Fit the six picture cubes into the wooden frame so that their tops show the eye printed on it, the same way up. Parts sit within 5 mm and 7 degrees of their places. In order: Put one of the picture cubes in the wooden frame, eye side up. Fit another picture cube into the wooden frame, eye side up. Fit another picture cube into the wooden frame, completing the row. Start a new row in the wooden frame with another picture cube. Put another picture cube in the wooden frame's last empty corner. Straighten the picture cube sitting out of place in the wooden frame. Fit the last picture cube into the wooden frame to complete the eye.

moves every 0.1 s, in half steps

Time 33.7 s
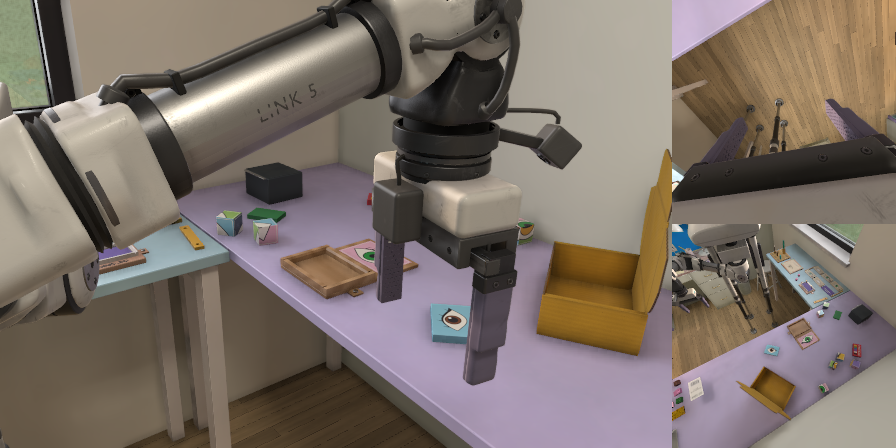C522 R518563344499600499543500410110e444535304

hold
R500494500
R500482500e500482500
R500466500e500466500
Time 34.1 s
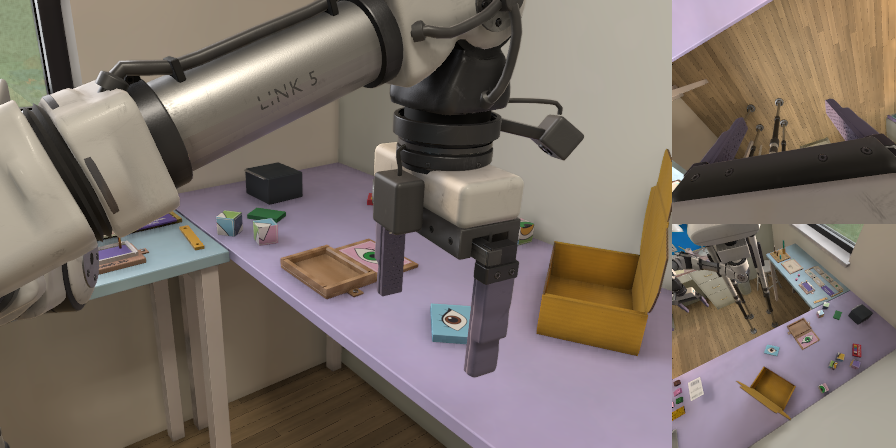C522 R518560344499600499543500410110e444534304

R500454500e500456500
R500448500e501454502
R500452500e501456502
R500458500e500460500
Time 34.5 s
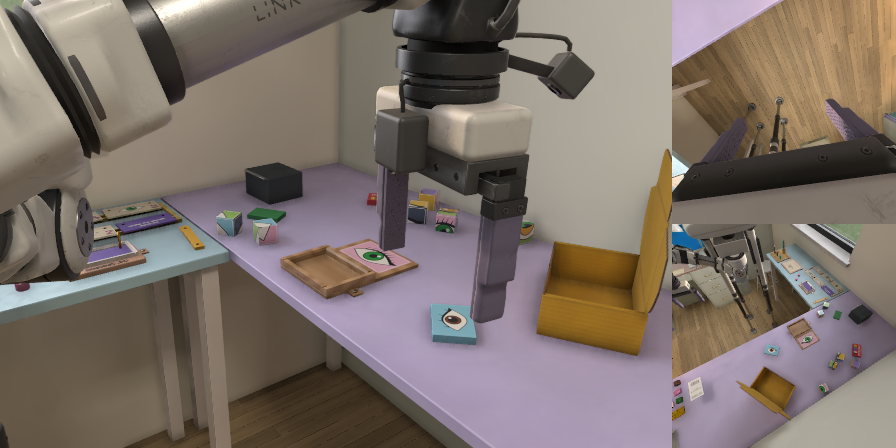C522 R518550344499600499543500410110e444524305

R500462500e500460500
R500462500e500460500
R500466500e499462498
R500474500e498466496
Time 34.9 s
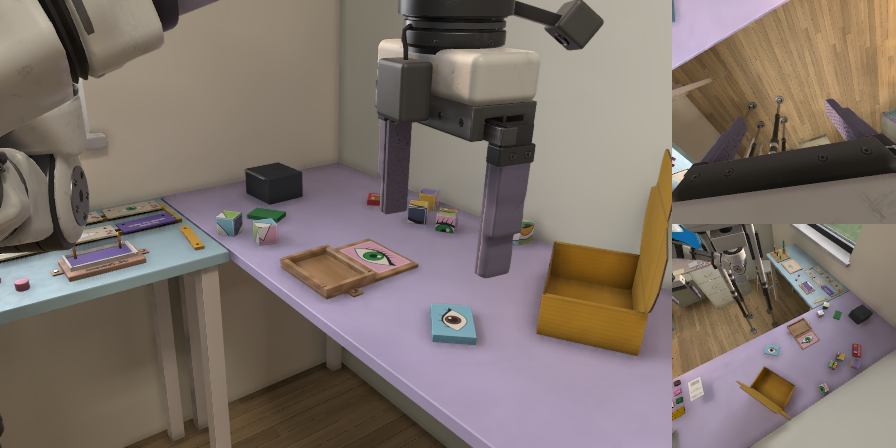C522 R518542344499600499543500410110e444516304

hold
R500498500
hold
hold
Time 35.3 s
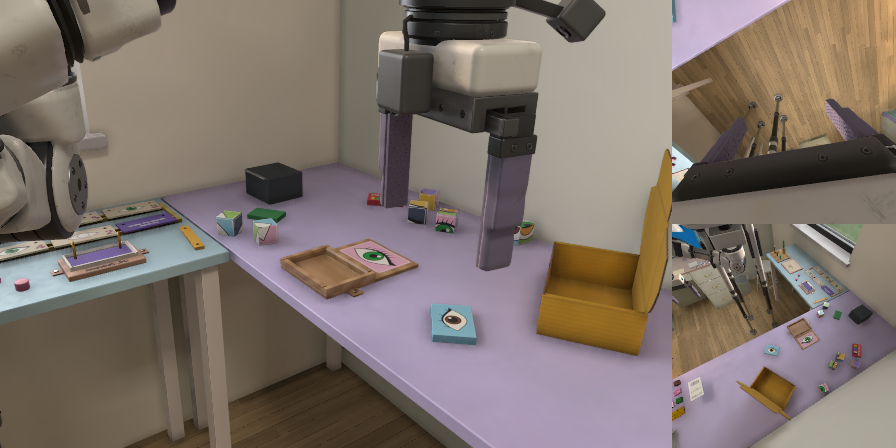C522 R518542344499600499543500410110e444514304

hold
B501500500
B507499503
B519498508
B532496514
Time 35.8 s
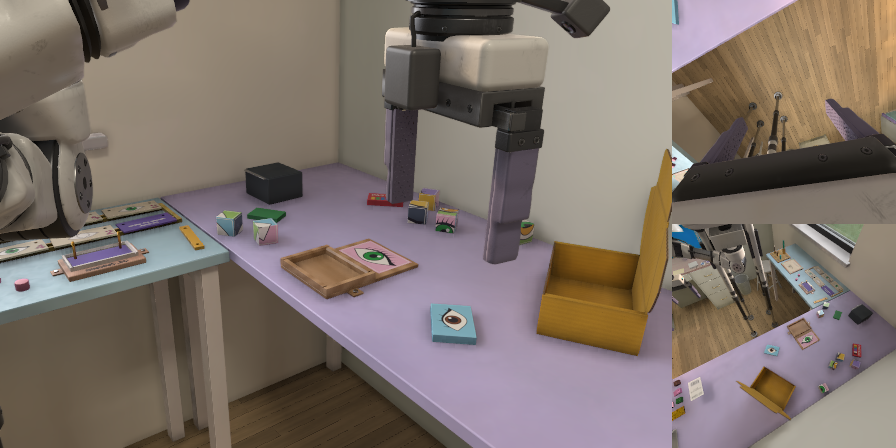C522 R521541346500600500543500410110e448514306

B544495519
B553494524
B560494526
B565493528
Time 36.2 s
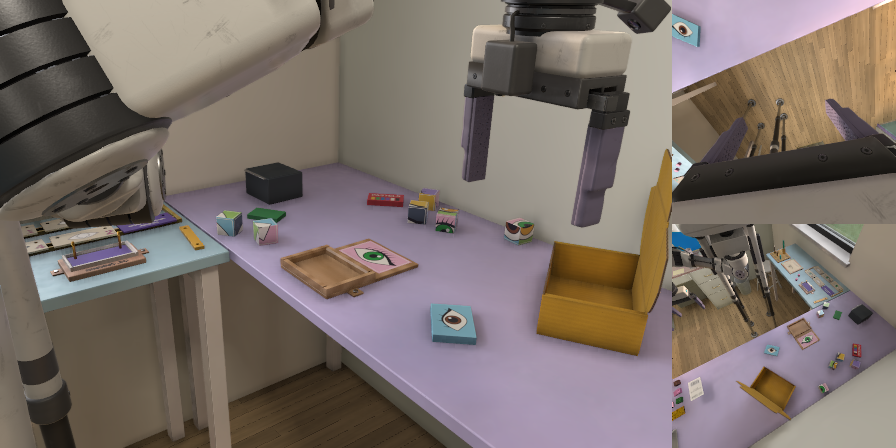C522 R542541363500600499549500413110e471514318

B566493529
B564493528
B559494526
B553495523
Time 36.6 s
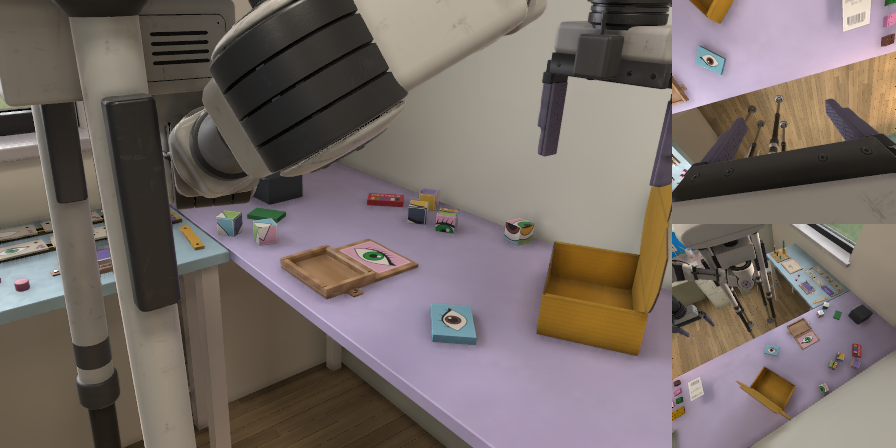C522 R567542387499600499556500417110e500514336

B544496519
B533496515
B520497509
hold
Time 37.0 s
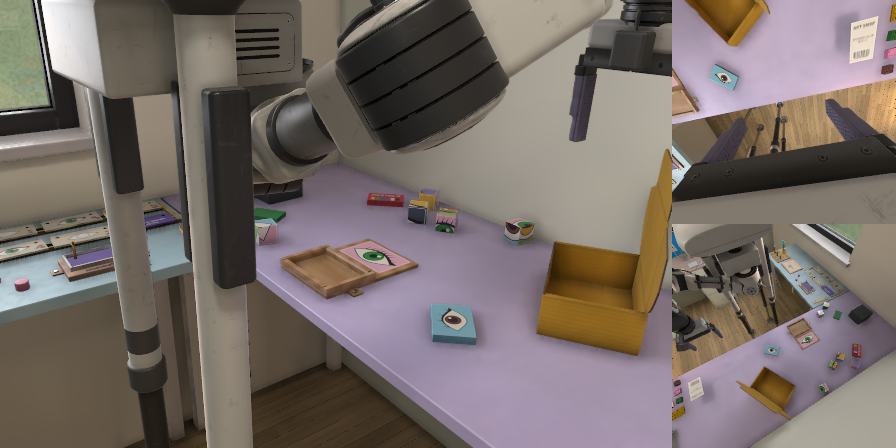C522 R580542401499600499560500420110e515514347

hold
hold
hold
hold
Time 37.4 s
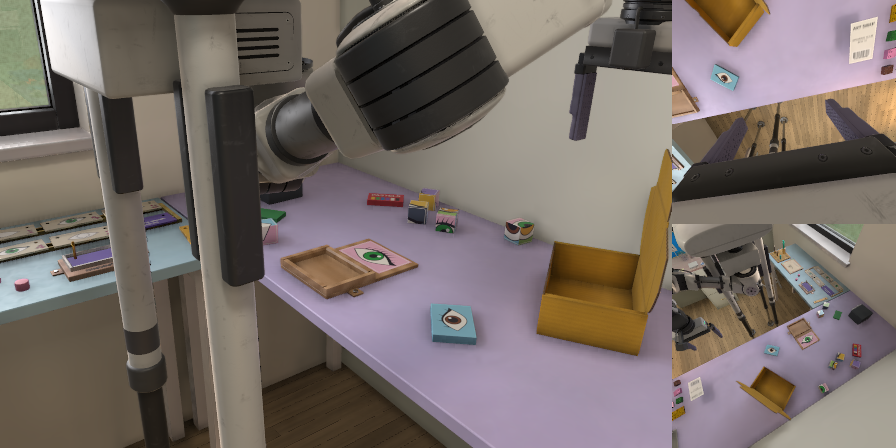C522 R579542401500600499560500420110e515514347

hold
hold
R499488504500500500462
R498478513500498500500
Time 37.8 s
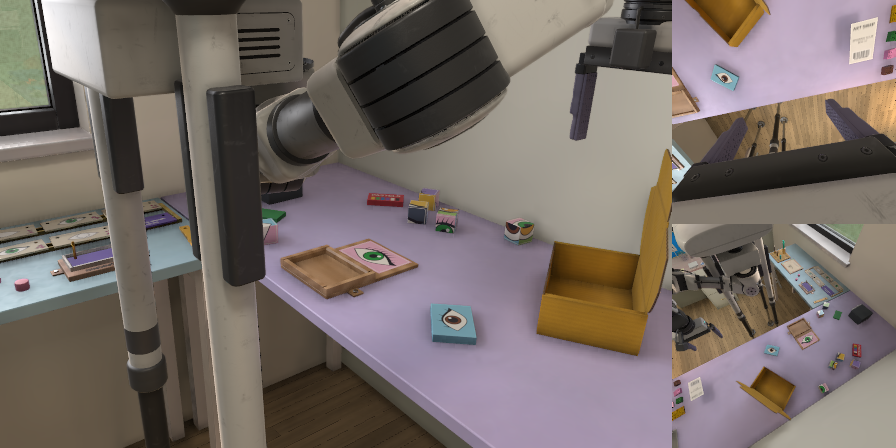C522 R580541401500600499560500420110e515513347

R496478533500494500500
R493486558500490500500
R490504587498476502500e542486531
R488524606496458503500e558494540
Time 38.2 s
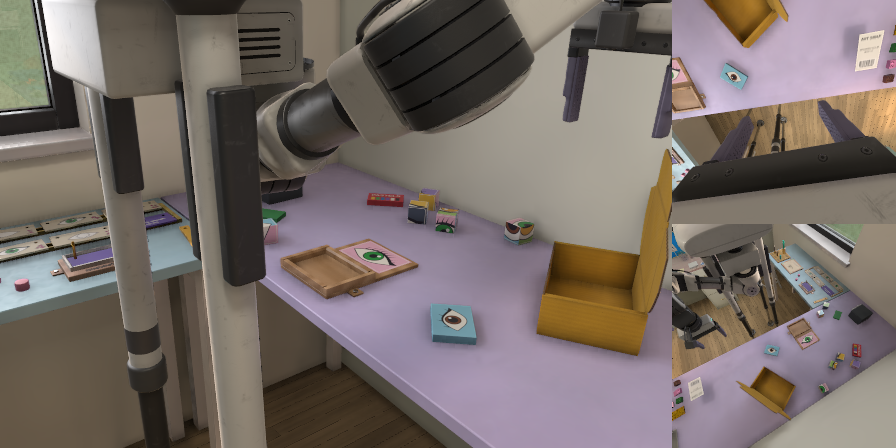C522 R578538413499600499567500426084e521510352

R491542614494440503500e574508547
R493550611493428505500e584518557
R495550603491420506500e581520562
R496546594491416504500e576522565
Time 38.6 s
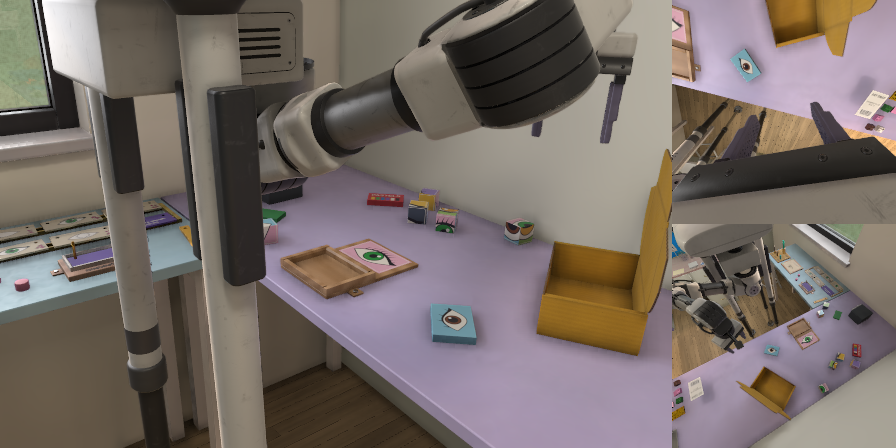C522 R577548436497600492594500467072e537513363

R495544591490416500500e570522566
R495546591487416498500e564520571
R494546589487418496500e557516575
R495546591487418494500e538488572
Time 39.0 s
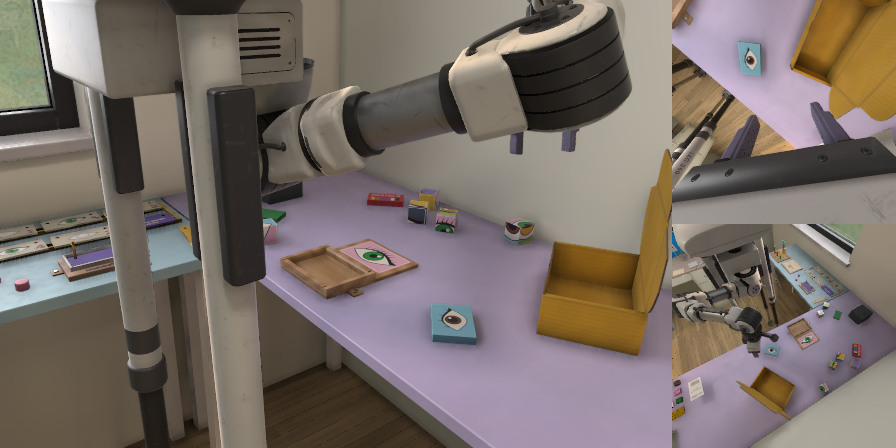C522 R576557455505599484596500528072e551517379

R494544589486418492500e530480574
R494544589486418490500e532496573
R494546589487420486500e532508571
R494546589488422482500e527508568
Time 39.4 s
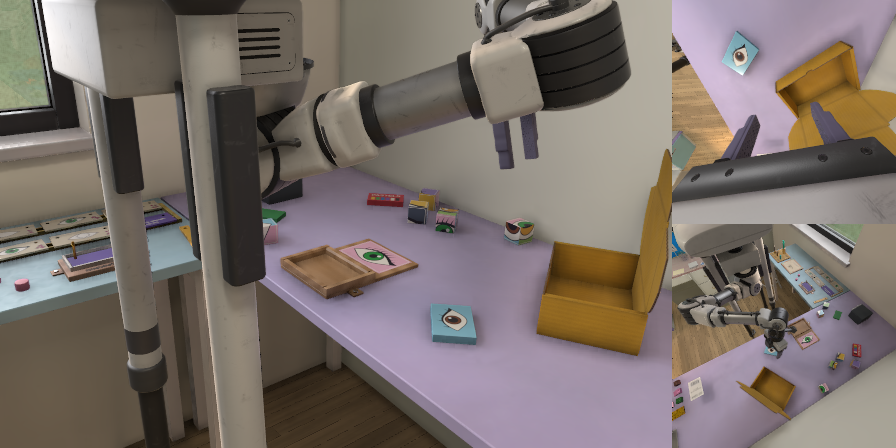C522 R575567473522596481564500577072e558515394

R493544589490424478500
R493544589491426475500e523524559
R494544587495428472500
R494544585498428470500
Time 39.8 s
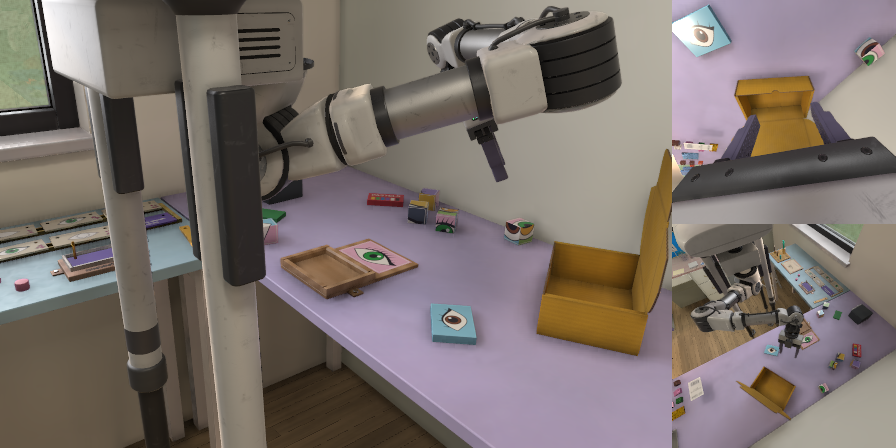C522 R573576492546589494514500599072e563519407

R492542585502430469500
R491542583504432469500
R491542583508434468500
R491542581514434469500e506524501
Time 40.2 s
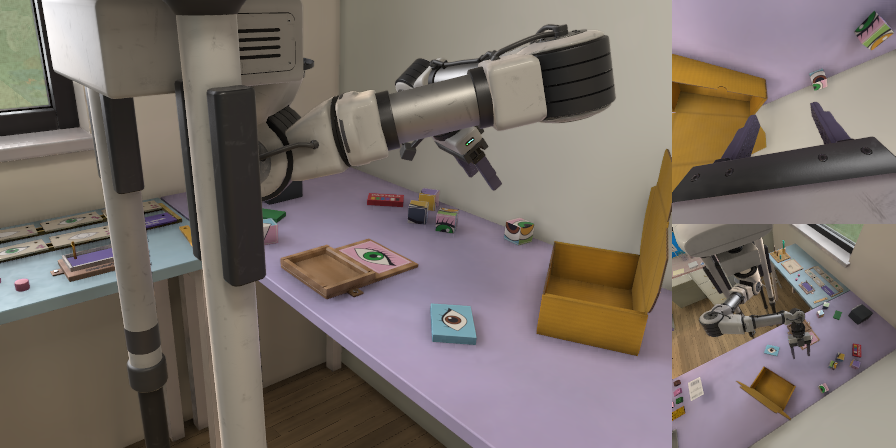C522 R571585510561576523464501593072e565524413

R489540581517434472500e508534488
R487540582518434476500e509548484
R483544591521434480500e510562490
R478550598521436484500
